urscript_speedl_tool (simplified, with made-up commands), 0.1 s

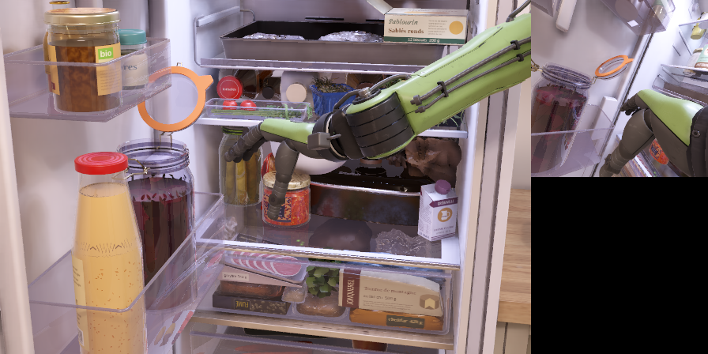R -17 327 1008, -49 84 23, -50 -48 72, 96, tips 15 -12 123, 21 106 124, 4 106 125, -13 107 122. Camera 480, 0 30 95, 100 0 0

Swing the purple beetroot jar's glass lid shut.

speedl(in_tool([0.030, 0.184, -0.048, -0.27, 0.46, 0.32]), a=5)
rq_move(0)
set_thumb([0.000, 0.000, 0.000])
set_index([0.000, 0.000, 0.000])
set_middle([0.000, 0.000, 0.000])
set_ring([0.000, 0.000, 0.000])
